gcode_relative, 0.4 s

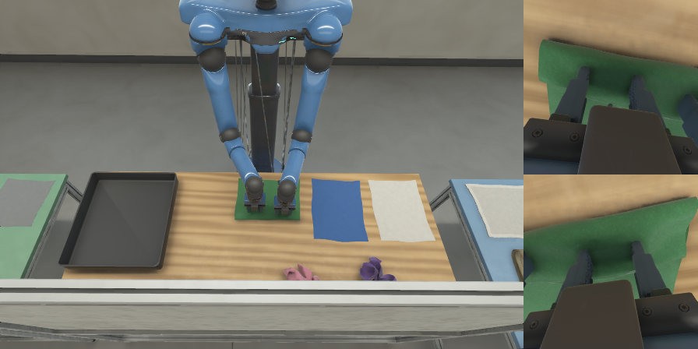R 498 -41 38, 1 0 -100, -1 -100 0, 50. L 513 92 39, 0 0 -100, 0 -100 0, 50. Base. Camera 1092 -19 1278, -54 1 -84, 0 100 1

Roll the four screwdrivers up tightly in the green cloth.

T1 G91 G1 X-12.8 Y0.1 Z0.1
T2 G91 G1 X-13.7 Y-0.1 Z-0.2
